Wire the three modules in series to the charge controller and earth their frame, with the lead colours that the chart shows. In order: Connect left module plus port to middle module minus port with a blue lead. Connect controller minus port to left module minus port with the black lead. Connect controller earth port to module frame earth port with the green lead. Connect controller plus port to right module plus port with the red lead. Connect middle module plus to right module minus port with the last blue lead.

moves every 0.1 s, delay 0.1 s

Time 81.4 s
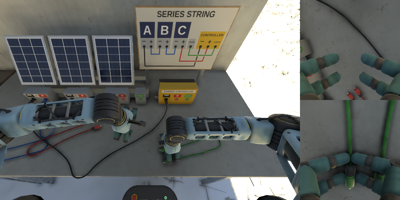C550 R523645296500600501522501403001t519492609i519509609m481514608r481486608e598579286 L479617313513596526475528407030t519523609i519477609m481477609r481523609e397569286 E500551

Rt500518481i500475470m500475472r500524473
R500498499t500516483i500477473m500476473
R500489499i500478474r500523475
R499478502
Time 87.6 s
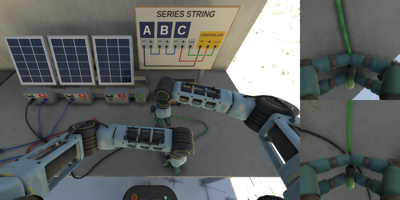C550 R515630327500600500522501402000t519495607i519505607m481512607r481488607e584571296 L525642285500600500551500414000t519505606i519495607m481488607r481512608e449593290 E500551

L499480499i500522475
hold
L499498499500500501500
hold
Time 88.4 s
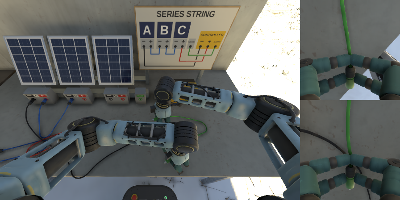C550 R515630327500600500522500402000t519495607i519505607m481512607r481488607e584571296 L525634285499600500551500414000t519505606i519495606m481488607r481512608e450591292 E500551

R515468509504514501500 L484465505502516497500e482466523
R520459512505519502500 L479454507503522497500e477456527
R525451514506523503500 L474446510505528497500e471448526
R529447516506526504500 L471441513506532497500e466448520
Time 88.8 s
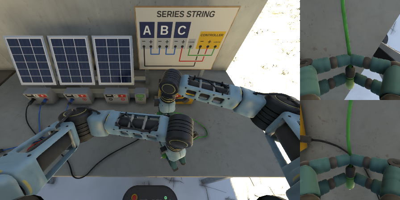C550 R519620330499600505507505400000t519495607i519505607m481512607r481488607e589568295 L520623287503600503536501407000t519505606i519495606m481488607r481512608e445581298 E500551

R533448515506531505500 L467442519507537498500
R535453514506534505500 L464447524507541500500
R536466511504537505500e522486487 L464461531508544502500
R534480508502538505500e521489486 L465477537508545504500
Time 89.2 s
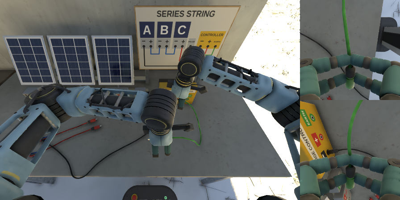C550 R531602336496599514470512405000t519495607i519505607m481512607r481488607e599561292 L509603294509599508492509401000t519505606i519495606m481488607r481512608e431565303 E500551

R532499504500539505500e519497485 L467498542507546506500
R530515501498539504500e516506485 L470515545505546508500
R526531498496538504500 L474531546503546509500
R523541497494538503500 L478541547502545509500i500521476
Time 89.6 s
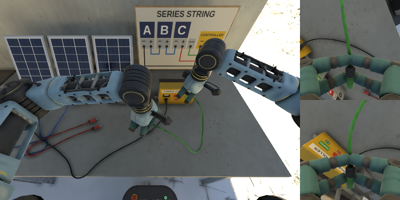C550 R542598339497599517433510427000t519495607i519505607m481512607r481488607e606559286 L499599306510599512445515418000t519505606i519495606m481488607r481512608e418560301 E500551

R519547495492536502500 L482547548499543508500
R516549495491535502500 L485549547497541508500
R513546496492530501500 L488547542496536507500
R509542499493525500500 L491543537497530505500
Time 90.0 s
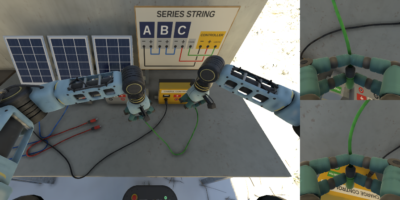C550 R551616338499600508405502470000t519495607i519505607m481512607r481488607e608565282 L491616326504600506407506465000t519505606i519496606m481488607r481512608e416563299 E500551

R506536504495518499500 L493537532497522503500
R504530509496513500500 L495531529498515502500
R502525514498507500500 L497526525500509501500m500524474
R501520516 L499521520
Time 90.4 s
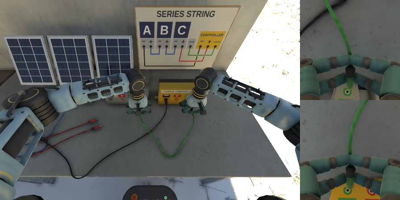C551 R554630339500600500400500496000t519495607i519505606m481512607r481488607e606571282 L488630339500600500400500495000t519505606i519496606m481488607r481512608e421567300 E500551

R500513511 L500513512
R500505505 L500506505
hold
hold
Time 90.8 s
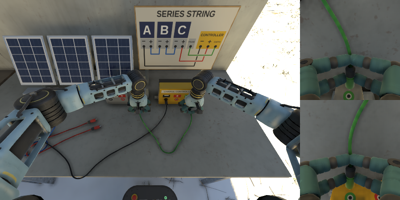C551 R554636343500600499400500498000t519495607i519505606m481512607r481488607e602573284 L488636344500600501400500499000t519505606i519496606m481488607r481512608e425569300 E500551

hold
R499499499
R499499500 L500500500
R499499506500499500500 L500499505
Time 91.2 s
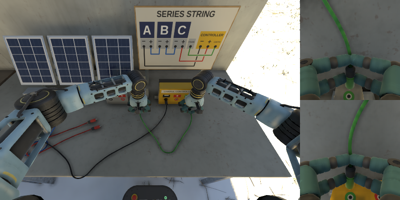C551 R554636343500600499400500498000t519495607i519505606m481512607r481488607e602573284 L488636345500600501400500499000t519505606i519496606m481488607r481512608e425569301 E500551

R499499512500498500500 L500499510500499500500
R498499515 L500499513
R498500514 L500499512
R499500512501499500500 L500499511501499500500
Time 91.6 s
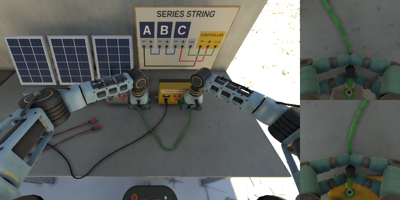C551 R554636348500600499400500497000t519495607i519505606m481512607r481488607e600573286 L488636348500600501400500498000t519505606i519496606m481488607r481512608e428569301 E500551

R500499510 L500499509
R500498509 L499499509
R499499510 L499499509
R499499511 L499499511r500476473
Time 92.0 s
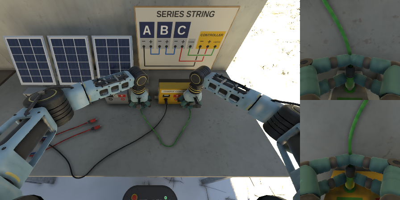C550 R554636352500600499400500496000t519495607i519505606m481512607r481488607e597573289 L488636352500600501400500497000t519505606i519496606m481488607r481512608e430569302 E500551

R499499513 L499499512
R499499511 L499500511
Rr500524474
hold
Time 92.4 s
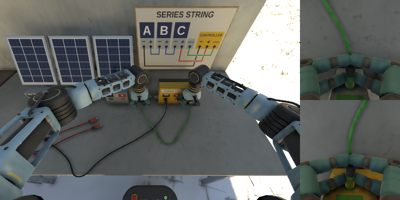C550 R554636355500600500400500496000t519495607i519505607m481512607r481488607e595573292 L488636355500600502400500497000t519505606i519496606m481488607r481513608e433569304 E500551

hold
R499498504 L500499503
R499498500500500500500 L500499499
R499498498 L500499497
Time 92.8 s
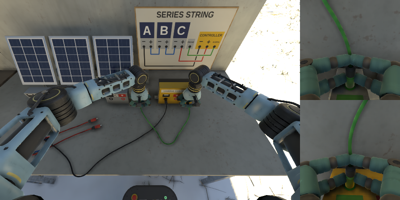C550 R554636354500600500400500496000t519495607i519505606m481512607r481488607e595573292 L488636355500600502400500497000t519505606i519496606m481489607r481513608e432569304 E500551

R499498497 L500499496
R499498497
hold
hold
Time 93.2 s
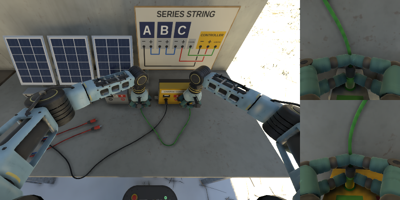C551 R554636352500600500400500496000t519495607i519505606m481512607r481488607e597573289 L488636353500600502400500497000t519505606i519496606m481489607r481513608e431569302 E500551

R499498499 L500499498
R499498500t500515485m500476474 L500499499t500486486r500476474
Rt500508491i500486485m500482483r500518483e497496504 Lt500492491i500514485m500518483r500481482
Rt500494499i500502497m500496495r500503495 L500499499t500506499i500497498m500503495r500496495
Rt500483502i500516502m500509501r500491501 Lt500517503i500483503m500490501r500509501
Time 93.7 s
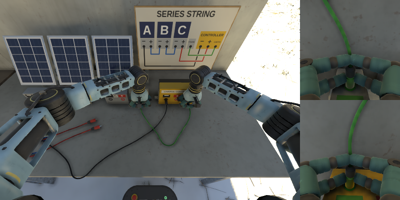C551 R554636352500600500400500496000t519495607i519505606m481512607r481488607e597573289 L488636353500600502400500497000t519505606i519496606m481488607r481513608e431569302 E500551

Rt500482503i500519504m500512502r500489502 Lt500518503i500480503m500488501r500510501
Rt500486502i500519504m500512502r500489502 Lt500514503i500480504m500488502r500511502
Rt500495501i500509502m500506501r500494501 Lt500505501i500488502m500494501r500506501
Ri500502500r500499500 Li500497501m500498501r500502501
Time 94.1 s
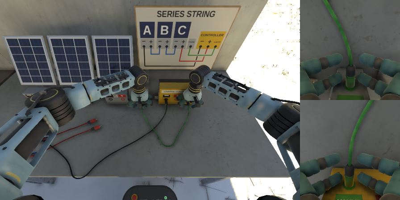C551 R554636352500600500400500496028t519477609i519521609m481522609r481478609e597572289 L489636353500600502400500497028t519523609i519479608m481478608r481522609e431569302 E500551

R500498499t500501500i500499500 L499498499t500499500i500502500m500501500r500499500
R499490498m500499500 L499490498r500499500
R499480495 L499479496
R499471489 L499471490
